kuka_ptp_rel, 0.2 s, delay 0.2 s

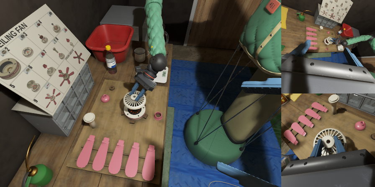R joints 80 28 -112 111 21 -50 -99, 739 80 151, 61 40 -69, 55 -83 0, 39. L joints 15 62 26 120 -78 88 10, 602 505 598, 52 -61 -60, -49 -79 38, 110. Torso joints 796. Camera 745 594 792, -4 -63 -77, -100 9 -1

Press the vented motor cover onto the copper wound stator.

R: PTP_REL {A1 -0.05, A2 -0.07, A3 0.00, A4 -0.11, A5 -0.03, A6 0.02, A7 0.01}
R: GRIP(0.8)
